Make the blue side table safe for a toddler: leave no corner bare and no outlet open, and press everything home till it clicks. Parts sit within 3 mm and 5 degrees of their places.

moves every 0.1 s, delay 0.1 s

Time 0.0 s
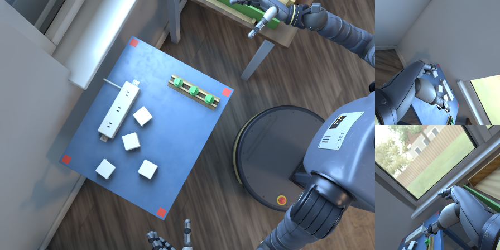C584 R542749357412510455453488588096t515488623i521606624m504606625r487607622l472604602e662792347 L487737203467513593587465536096t515512623i521394624m504394625r487393622l472396602e569790174

hold
R500498500 L500498500
R500492500e500492500 L500492500e500492500
R500485500e501484500 L500485500e501484501
R500478500e500479500 L500479500e500479500
R500475500e498479502 L501474500e497477497
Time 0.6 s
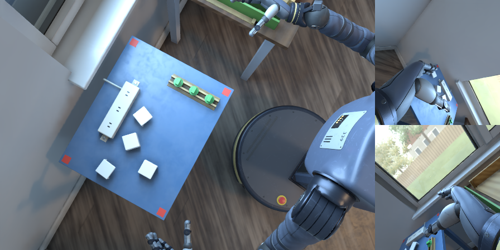C584 R542744357412510455453488588096t515488623i521606624m504606625r487607622l472604602e662788348 L487732203467513593587465536096t515512623i521394624m504394625r487393622l472396602e569787173

R500474500e497479502 L500474500e496477497
R500478500e499480500 L500478500e499479499
R500480500e501480499 L500480500e501480501
R501479500e501479500 L500479500e501479500
R501480500e501479500 L500480500e501480501
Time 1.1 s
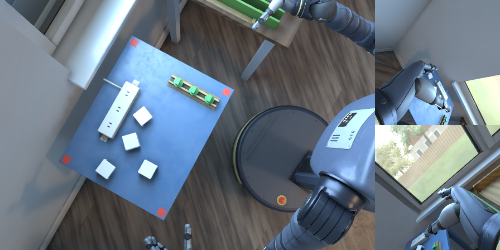C584 R542731357412510455453488588096t515488623i521606624m504606625r487607622l472604602e661777348 L487719203467513593587465536096t515512623i521394624m504394625r487393622l472396602e568775172

R500481500e501480499 L500481500e501480501
R500480500e500479500 L500479500e500479500
R500479500e500479500 L500479500e500479500
R500483500e502480499 L500483500e503481503
R500490500e503484497 L500490500e505487505
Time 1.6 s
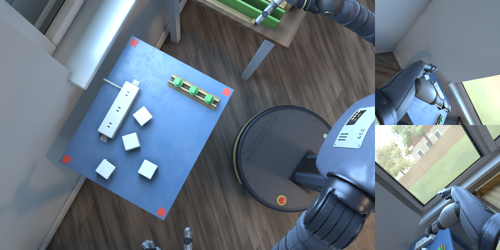C584 R542720357412510455453488588096t515488623i521606624m504606625r487607622l472604602e662766348 L487708203467513593587465536096t515512623i521394624m504394625r487393622l472396602e568763172

hold
hold
hold
hold
hold
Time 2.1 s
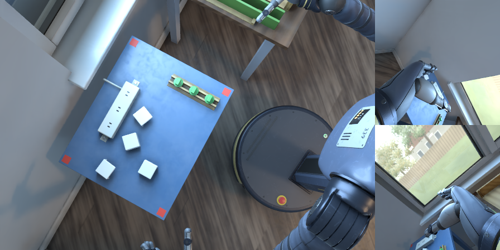C584 R542719357412511455453488588096t515488623i521606624m504606625r487607622l472604602e663762347 L487707203467513593587465536096t515512623i521394624m504394625r487393622l472396602e569760174

B502500496
B507500484
B515500467
R499501503 L498501503 B523499450
L498501505 B528498439
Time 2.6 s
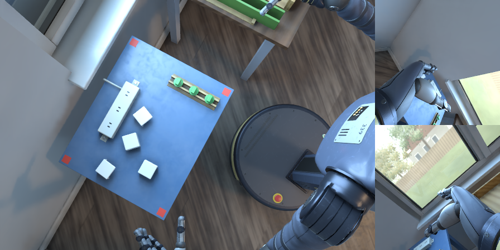C584 R546718364409510460459487590096t515488623i521606624m504606625r487607622l472604602e664762347 L481707214473513595589465530096t515512623i521394624m504394625r487393622l472396602e563760178

R500502503 B530498436
B528498441
B523499450
B517499464
L501499497 B509500482
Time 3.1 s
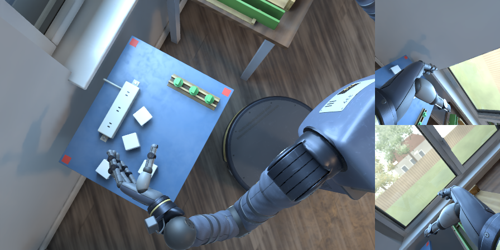C584 R561719390402511481480488597096t515488623i521606624m504606625r487607622l472604602e674762347 L465707257494513599593465510096t515512623i521394624m504394625r487393622l472396602e538760204

R500498498
R499498497 L501499496
hold
hold
R500501502
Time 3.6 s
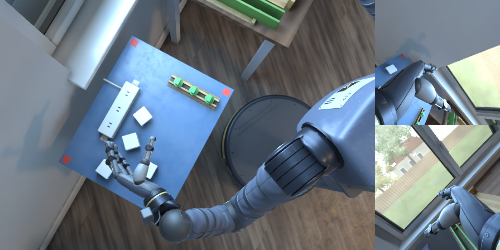C584 R563719391402510483481487597096t515488623i521606624m504606625r487607622l472604602e675762347 L465707260496513599593465508096t515512623i521394624m504394625r487393622l472396602e534760208

hold
hold
hold
hold
hold
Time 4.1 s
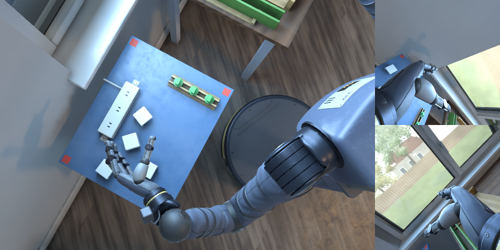C584 R563719392402510483481488597096t515488623i521606624m504606625r487607622l472604602e675762347 L465707260496513599593465508096t515512623i521394624m504394625r487393622l472396602e534760208

Lm500503500
Li498500500m500520498r500513502l500503502
Li496500500m500547483r501546492l502524507
Li495500500m502555459r502561468l506556494
Lm502539454r502549450l507561465
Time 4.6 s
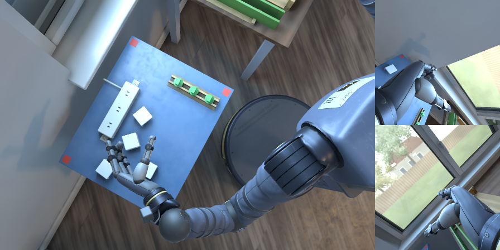C584 R563719392402510483481488597096t515488623i521606624m504606625r487607622l472604602e675762347 L465707260496513599593465508085t515512623i518395624m504430616r488426620l473412608e534760208

Li498500500m502515468r502521458l504537454
Ll501509465
Lm500500496l500500488
Lt500499500i500502500r500500494l501499495
L497500502498499501500t500490501i500510501m500500499
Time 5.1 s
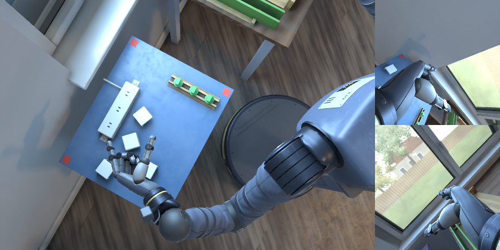C584 R563719392402510483481488597096t515488623i521606624m504606625r487607622l472604602e675762347 L465707260496513599593465508072t515512623i515395624m506456575r490460570l478462562e534760208

L493499504495497502500t500487501i500512501
L488498507492494503500t500485501i500515501
L484498511489492504500t500487500i500507500
L482498515487490504500t500494500i500506500
L481498519486489504500t500497500
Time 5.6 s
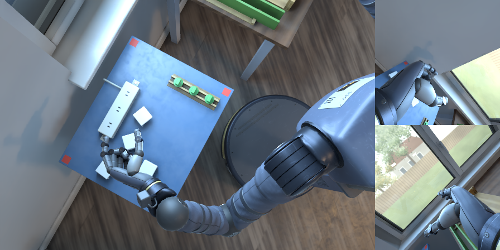C584 R563719392402510483481488597096t515488623i521606624m504606625r487607622l472604602e675762347 L458707264486526595593472522044t515494624i516412625m506456574r490460566l479461560e530757206

L482501524485489503500t500485499i500517499m500500498r500499498l500500498
L484505529484489503500t500497500i500503500m500501500r500499500l500500499
L488514531484489502500t500501500m500500501l500500501
L492524533485489501500m500500501r500500501l500500501
L498535531486490501500
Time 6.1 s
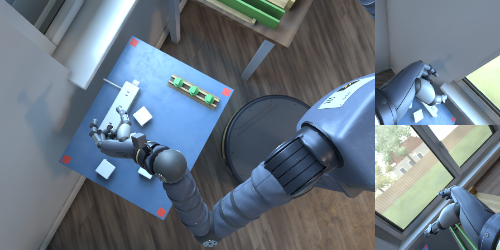C584 R563719392402510483481488597096t515488623i521606624m504606625r487607622l472604602e675762347 L449712278466550579588486546037t515489624i516418625m506457574r490459566l479461559e515745202

L504544526488492500500e488490502
L510549518490493500500e498499501
L514551511492495500500e508508501
L517551506494496499500e516514498
L519552501496497499500e523514495
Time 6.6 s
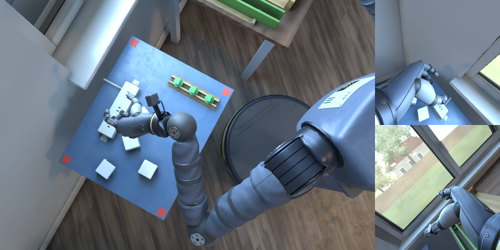C584 R563719392402511483481488597096t515488623i521606624m504606625r487607622l472604602e675762347 L453737288456564563581497559039t515491624i516417625m506456574r490460566l478461560e510742203

L518552499497498499500e526514492
L516552498497499499500e527513493
L511553498498499500500e525512495
L507553499499499500500e522510497
L504547499499499499500e518509500
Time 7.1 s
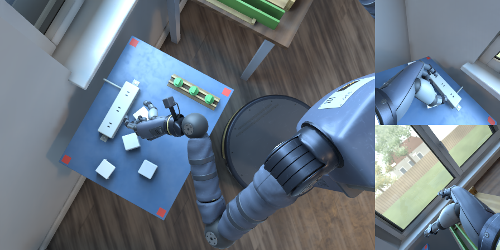C584 R563719392402511483481488597096t515488623i521606624m504606625r487607622l472604602e675762347 L461766287454567558579500562039t515491624i516417625m506456574r490460566l478461560e524749200

L502539500e514508501
L501533500e510506502
L501527500e508505502
L501517500
L501507500
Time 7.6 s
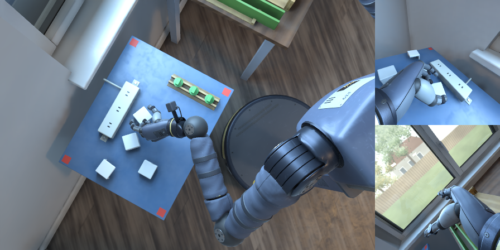C584 R563719392402510483481488597096t515488623i521606624m504606625r487607622l472604602e675762347 L462784287455568558578500562039t515491624i516417625m506456574r490460566l478461560e531753200

hold
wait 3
L499499500
hold
hold
L500507499
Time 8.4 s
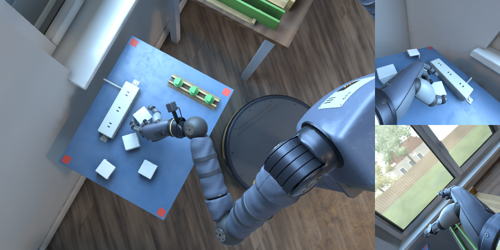C584 R563719392402510483481488597096t515488623i521606624m504606625r487607622l472604602e675762347 L462785287455568557578500562039t515491624i516417625m506456574r490460566l478461560e531754200

L500514499
L500516499499500500500
L500513500
L500508500
hold
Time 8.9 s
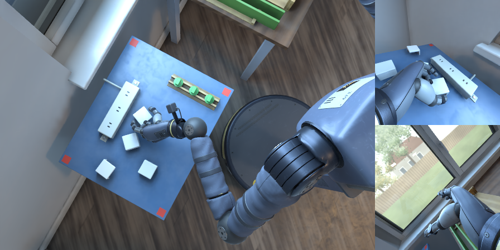C584 R563719392402510483481488597096t515488623i521606624m504606625r487607622l472604602e675762347 L462792287455569557578500562039t515491624i516417625m506456574r490460566l478461560e533755201

hold
Lt500494500i500505500
hold
Lt500494500i500505500
Lt500496500i500505500
Lt500497500
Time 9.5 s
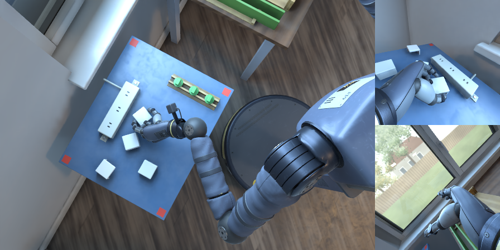C584 R563719392402510483481488597096t515488623i521606624m504606625r487607622l472604602e675762347 L462792287455569557578500562031t515485624i516422625m506456574r490460566l478461560e534755201

Lt500499500i500502500
Lt500494499i500506499m500500498r500500498l500500498
Lt501489499i501510499m500500497r500500497l501500497
L500498500m500500497r500500497
L500489500t501488498i501512498m500500497r500500497l501499497e495496497
L497480498m500500497r500500497e491493496
L485477492500498500500m500500497r500500497l500500498e488492495
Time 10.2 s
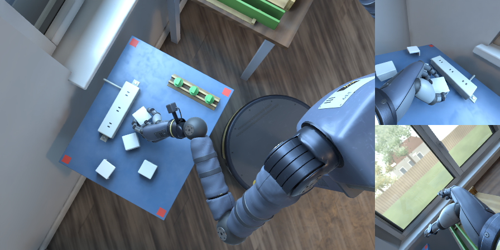C584 R563719392402510483481488597096t515488623i521606624m504606625r487607622l472604602e675762347 L462789287454568557578500562029t515484624i515423625m506456570r490460562l479460556e533755201

L472479485500495500500t501488498m500500497r500500497l500500498e485491496
L461485479500493500500e484490497
L454493475500492500500m500500497r500499497l500499498e484490499
L452498473500492501500e485492501
L452499473500492501500m500500497l500499498e484493503
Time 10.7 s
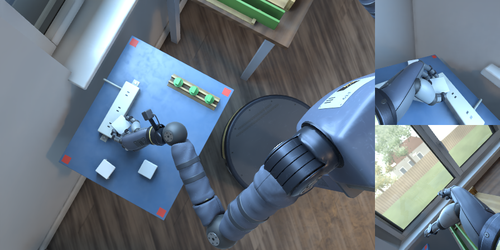C584 R563719392402510483481488597096t515488623i521606624m504606625r487607622l472604602e675762347 L443781277449568552571500570029t515484624i515424625m506456566r490459558l478460553e525750199

L452499473500492500500e483494505
L452499473500491500500t500488499m500499498r500499499l500499499e482494508
L452500474500491500500e481494510
L452500474500492500500e481495512
L453501474500492500500t501487498r499498499e480495515
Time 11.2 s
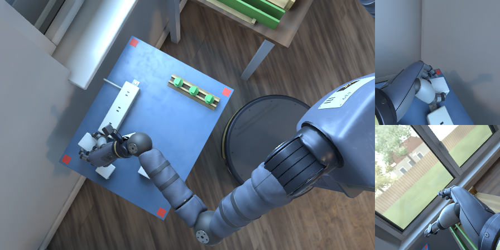C584 R563719392402510483481488597096t515488623i521606624m504606625r487607622l472604602e675762347 L416781262441568544560500580029t515484624i515424625m506455563r490458556l478458551e516746202

L454504474500492500500e480495518
L459509477500493500500e482497520
L467515482499494500500e485500521
L480517489499496500500
L491517495
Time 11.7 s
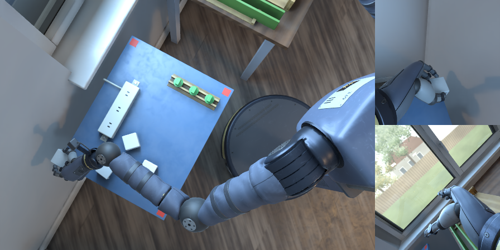C584 R563719392402511483481488597096t515488623i521606624m504606625r487607622l472604602e675762347 L394786250436568536549500587029t515484624i515423625m506455563r490457556l478458551e506744212

L498511499
hold
hold
hold
hold
L500507500501500500500
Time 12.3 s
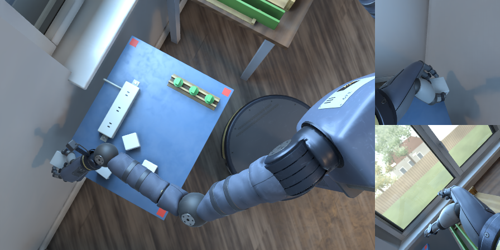C584 R563719392402510483481488597096t515488623i521606624m504606625r487607622l472604602e675762347 L393789249436568535549500587029t515484624i515423625m506455563r490457556l478458551e505745215

L500513499
L501515500501500500500
L502512501
L503508501
L504505501t501491499i501509499
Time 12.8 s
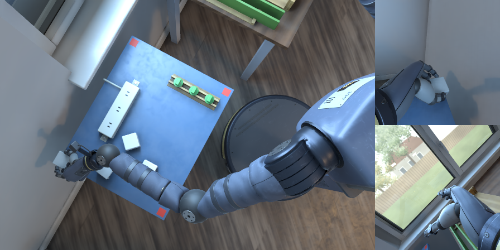C584 R563719392402511483481488597096t515488623i521606624m504606625r487607622l472604602e675762347 L393795250436568536549499587029t515484624i515423625m506455563r490457556l478458551e506747217

L504503501t500497500i500503500
Lt500501500i500499500
Lt500502500i500498500
Lt500503500i500497500
Lt500504500i500496500
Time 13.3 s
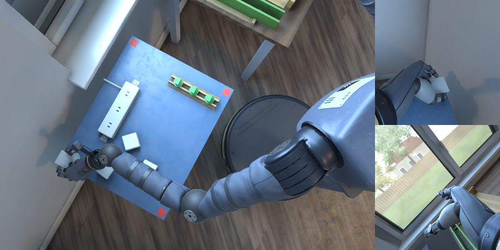C584 R563719392402510483481488597096t515488623i521606624m504606625r487607622l472604602e675762347 L394796250436568536549499587032t515486624i515421625m506455563r490457556l478458551e507748217

Lt500504500i500496500m500501505r500502504l501502503
Lm500502507r500501503l500501503
Lm500501509r500502507l501502505
Lm500500506r500501504l500501503
L500499500m500499504r500500504
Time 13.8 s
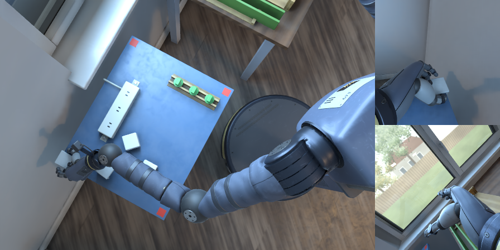C584 R563719392402510483481488597096t515488623i521606624m504606625r487607622l472604602e675762347 L394796250436568536549499587038t515490624i515417625m506457571r490459561l478460555e507748217

L500494500r500500502l500500502
L500489500r500500502
L501488501m500500501r500500502
L503490504501500499500r500500502l501500502
L506494509502500497500e498496495
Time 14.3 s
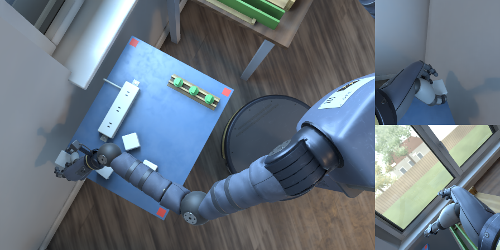C584 R563719392402510483481488597096t515488623i521606624m504606625r487607622l472604602e675762347 L395792250436568536549499587038t515490624i515417625m506456574r490459565l478460558e507747216

L509498514504501495500r500501501e498497497
L511500517504501494500
L511500516504500494500
L507501511503500496500
L503504504
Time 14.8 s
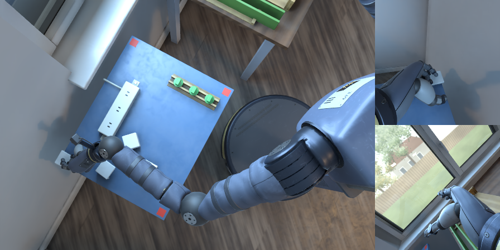C584 R563719392402510483481488597096t515488623i521606624m504606625r487607622l472604602e675762347 L400791258443571541548489587038t515490624i515417625m506456574r490460566l479461559e506747216

L501509501
L501513500
L501514500
L502516501
L501519501
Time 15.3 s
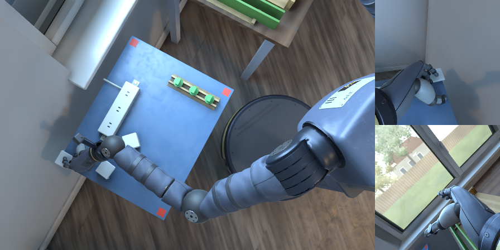C584 R563719392402510483481488597096t515488623i521606624m504606625r487607622l472604602e675762347 L401794258442570541549489587038t515490624i517418625m506456574r490460566l479461559e507748217

L501520501i497498501
L500520501i497497501
Li495497501
Li494496500
L500519502i493495500
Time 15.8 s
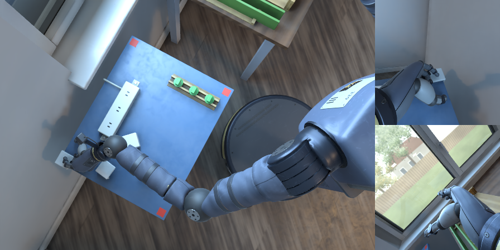C584 R564719392402510483481488597096t515488623i521606624m504606625r487607622l472604602e675762347 L401795258440570540548491587037t515490624i519419626m506456574r490460566l479461559e508749218

hold
L500517501t500501500i494494500
L500506501i493494499
L500492500i493494499e496492491
L501483498i493496499
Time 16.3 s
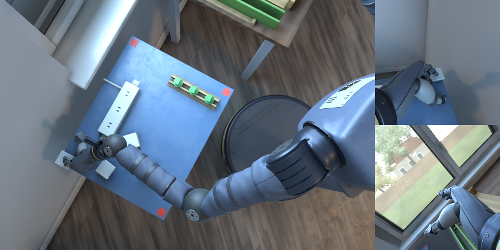C584 R563719392402510483481488597096t515488623i521606624m504606625r487607622l472604602e675762347 L401794259442570541549490587040t515491624i515415626m506456574r490460566l479461559e508749218

L507476496501501499500i497499500
L520475490499503501500i502503500
L532480483498504503500i503504500
L541489477497504504500e531492457
L545497474497505505500e538493458
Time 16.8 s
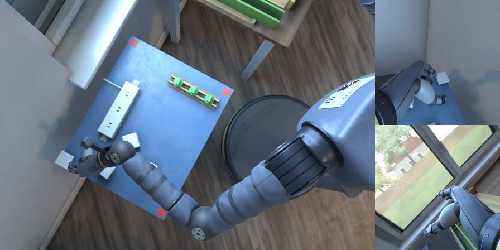C584 R563719392402510483481488597096t515488623i521606624m504606625r487607622l472604602e675762347 L411783253443570542552492585041t515491624i514415625m506456574r490460566l479461559e512745205

L543501476497505505500e540495464
L538502480498504504500e538497473
L527505486498503503500e529499483
L516508491499502502500e519500491
L507506495e510501496
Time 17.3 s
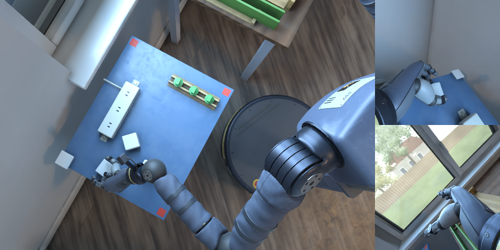C584 R563719392402510483481488597096t515488623i521606624m504606625r487607622l472604602e675762347 L430784243441568543559500581040t515491624i515415625m506456574r490460566l479461559e530742188

hold
hold
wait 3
L500501500
hold
L501501500
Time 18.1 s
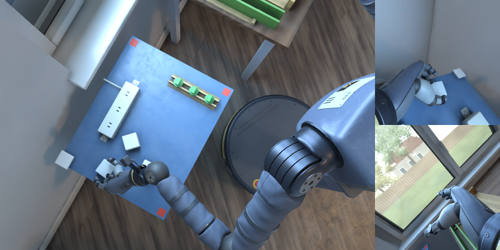C584 R563719392402510483481488597096t515488623i521606624m504606625r487607622l472604602e675762347 L431785242441568543559500581040t515491624i515415625m506456574r490460566l479461559e533743187

hold
hold
L500506501
L500513501500501500500
L500515500
L500513500
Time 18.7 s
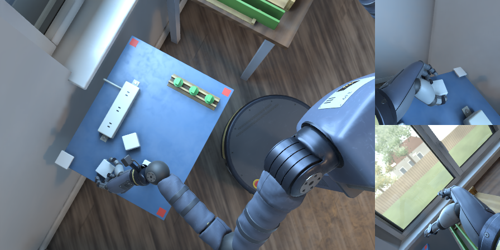C584 R563719392402510483481488597096t515488623i521606624m504606625r487607622l472604602e675762347 L431788242441568543559500581040t515491624i515415625m506456574r490460566l479461559e534744188

L500508500
L500503500
hold
Lt500497500i500504500
Lt500496500i500505500
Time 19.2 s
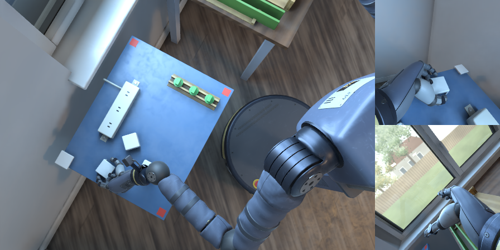C584 R563719392402510483481488597096t515488623i521606624m504606625r487607622l472604602e675762347 L431792242441568544560500580040t515491624i515415625m506456574r490460566l479461559e534746190

Li500505500
Lt500496500i500505500
Li500505500
Lt500497500i500505500
Lt501500500i500501500
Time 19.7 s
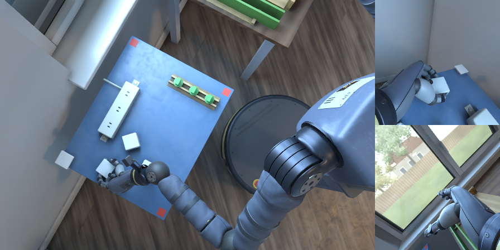C584 R563719392402510483481488597096t515488623i521606624m504606625r487607622l472604602e675762347 L431792242441568544559500580032t515486624i515423625m506456574r490460566l479461559e534746190

Lt501495500i501504500m500500499r500500499
Lt501491499i501508499m500500497r500500497l500500497
Lt500488498i501511498
L501498500m500500497r500500497l501500497
L502491498500498500500t500488498i501513498m500500497r500500497l501499498e498496497
L505483497500495500500m500500497l501499498e499495496
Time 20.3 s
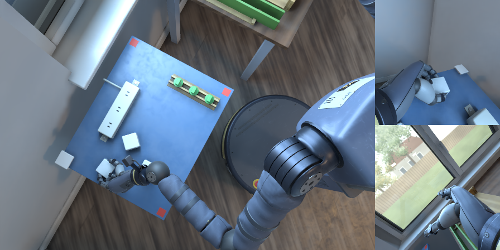C584 R563719392402510483481488597096t515488623i521606624m504606625r487607622l472604602e675762347 L431792242441568544560500580029t515485624i515424625m506456571r490460563l479461557e534746190

L510483494500491500500t501488499m500500497r500500497l500500498
L515487491500487500500i501512498m500500497l500500498
L517491489500483500500m500500497r500499497l500500498
L518494488500481500500e510515512
L519498488500481500500m500500497r500499498l500499498e509514512
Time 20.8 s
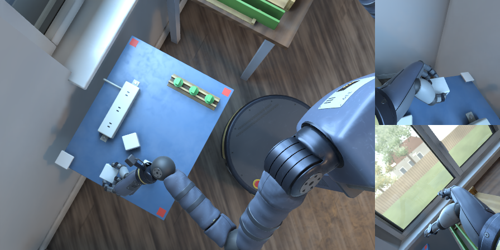C584 R563719392402510483481488597096t515488623i521606624m504606625r487607622l472604602e675762347 L437784237434568531543500590030t515485624i515425625m506456566r490460559l479460553e538748191

L519499488500481500500e508514513
L519500488500481500500m500499498r500499498
L519500488500481500500
L519500488500481500500
L518500488500481500500r499498499e513520526
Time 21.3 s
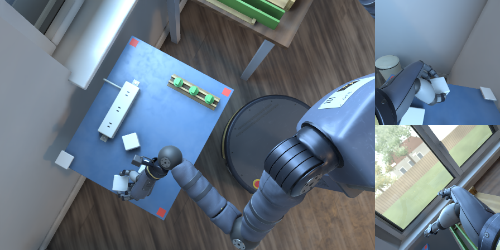C584 R563719392402510483481488597096t515488623i521606624m504606625r487607622l472604602e675762347 L447784230427568506509500600030t515485624i515425625m506455563r490458556l478459551e543756198

L518500488499481500500e518525536
L518501488499481500500e519524540
L518500488500481500500e516521541
L518500487500481500500e513517540
L518501487500481500500e506511530
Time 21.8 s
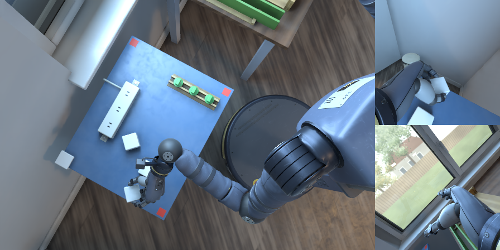C584 R563719392402510483481488597096t515488623i521606624m504606625r487607622l472604602e675762347 L457784222429568481474500596030t515485624i515425625m506455563r489457556l478459551e551767216

L517500487500481500500
L517500487500481500500
L517501488500481500500e499505521
L517501487499481500500e501506530
L517501487499481500500e501506537
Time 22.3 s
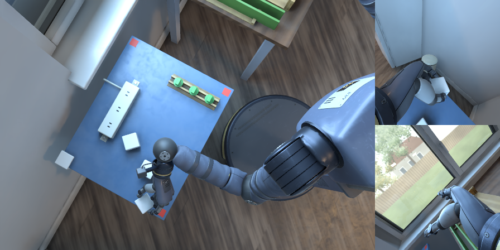C584 R563719392402510483481488597096t515488623i521606624m504606625r487607622l472604602e675762347 L467784214440568458442499581030t515485624i515425625m506455563r489457556l478459551e553771229

L517502487500481500500e499504538
L517504488500481500500e497502536
L515506489500483500500e496500532
L512508490500486500500e495499527
L508510492500490500500e496499521
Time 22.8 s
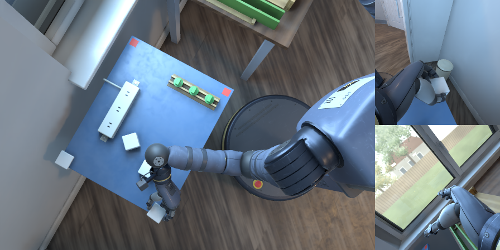C584 R563719392402510483481488597096t515488623i521606624m504606625r487607622l472604602e675762347 L477786207458568440418500557030t515485624i515425625m506455563r489457556l478459551e552773247

L506511496500494500500e498500512
L503507498e500500504
hold
L500501500
hold
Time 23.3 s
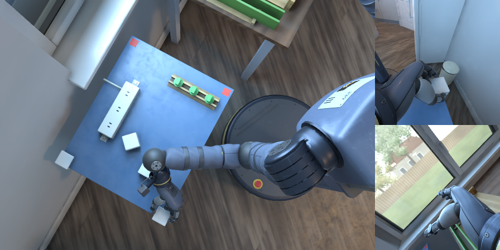C584 R563719392402510483481488597096t515488623i521606624m504606625r487607622l472604602e675762347 L479790204464568436412500548030t515485624i515425625m506455563r489457556l478459551e552773253

L500501500
L500506499499500500500e501500493
L499512498499501500500e503501491
L499513498
L500512501
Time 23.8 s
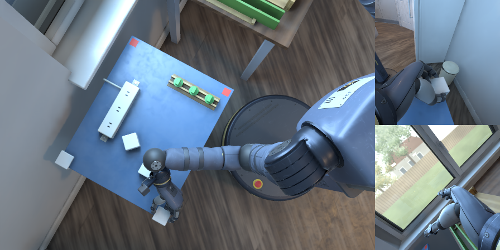C584 R563719392402510483481488597096t515488623i521606624m504606625r487607622l472604602e675762347 L479792204464568436413500549030t515485624i515425625m506455563r489457556l478459551e552773251

L499509504
L499505505t500491499i501509499
L499502503t500497500i500503500
Lt500501500i500499500
Lt500502500i500498500
